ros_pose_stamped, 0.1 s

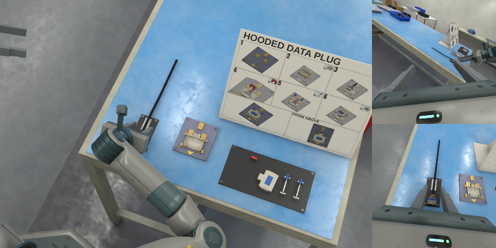R 581 -28 795, 60 19 -78, 30 -95 0, 42. L 532 378 936, 64 -67 -38, -53 -74 43, 128. Base. Camera 140 -539 2102, 36 28 -89, 62 -78 1
right_pose: {position: {x: 0.5812, y: -0.0281, z: 0.7946}, orientation: {x: -0.932, y: -0.146, z: -0.329, w: 0.050}}
right_gripper: {position: 0.0416}
left_pose: {position: {x: 0.5323, y: 0.3782, z: 0.9365}, orientation: {x: 0.818, y: -0.138, z: 0.445, w: 0.337}}
left_gripper: {position: 0.1280}
base: {forward: 0.0000, left: 0.0000, turn_left: 0.000}

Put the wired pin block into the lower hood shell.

right_pose: {position: {x: 0.5821, y: -0.0273, z: 0.7847}, orientation: {x: -0.932, y: -0.146, z: -0.328, w: 0.050}}
left_pose: {position: {x: 0.5324, y: 0.3783, z: 0.9365}, orientation: {x: 0.818, y: -0.138, z: 0.446, w: 0.336}}
